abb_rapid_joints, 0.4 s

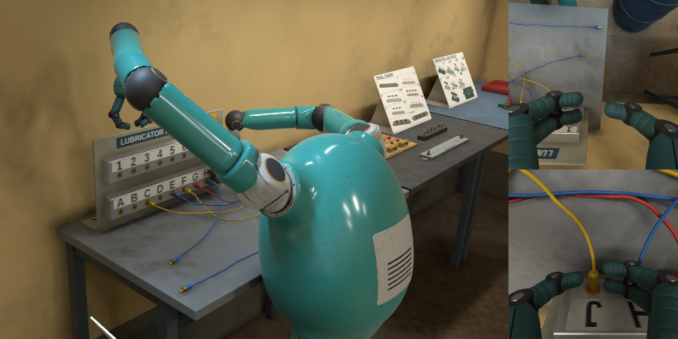R joints 83 58 -70 87 79 -76 -47, 578 -219 63, 22 2 -98, -10 100 0, 22, tips 0 -20 130, 12 19 131, -12 19 131. L joints 144 69 -112 80 132 -106 -56, 440 268 385, -13 1 -99, 1 100 1, 24, tips 0 22 129, 12 -20 130, -12 -20 130. Torso joints 471. Base. Camera -756 1201 861, 60 -72 -36, -75 -65 5
T_ROB_R: MoveAbsJ [83.5,57.6,-69.8,87.4,79.2,-76.2,-46.8], vmax, fine, tool0;
T_ROB_R: g_MoveTo 22.2;
T_ROB_R: Set_thumb [0.0,-20.4,129.6];
T_ROB_R: Set_index [11.5,18.9,130.5];
T_ROB_R: Set_middle [-11.5,18.9,130.6];
T_ROB_L: MoveAbsJ [144.3,69.0,-111.7,79.9,132.1,-105.5,-56.1], vmax, fine, tool0;
T_ROB_L: g_MoveTo 24.2;
T_ROB_L: Set_thumb [0.0,21.5,129.2];
T_ROB_L: Set_index [11.5,-19.5,130.2];
T_ROB_L: Set_middle [-11.5,-20.1,130.3];
Set_torso [471.3];
Set_base [0.0,0.0,0.0];

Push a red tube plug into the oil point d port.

T_ROB_R: MoveAbsJ [82.2,66.4,-67.7,102.5,82.4,-76.1,-54.1], vmax, fine, tool0;
T_ROB_R: g_MoveTo 24.0;
T_ROB_R: Set_thumb [0.0,-21.5,129.6];
T_ROB_R: Set_index [11.5,20.2,130.5];
T_ROB_R: Set_middle [-11.5,20.2,130.5];
T_ROB_L: MoveAbsJ [144.2,68.9,-111.7,79.8,132.1,-105.5,-56.2], vmax, fine, tool0;
T_ROB_L: g_MoveTo 23.8;
T_ROB_L: Set_thumb [0.0,21.6,129.2];
T_ROB_L: Set_index [11.5,-19.7,130.3];
T_ROB_L: Set_middle [-11.5,-19.4,130.5];
Set_base [-0.2,0.0,0.0];
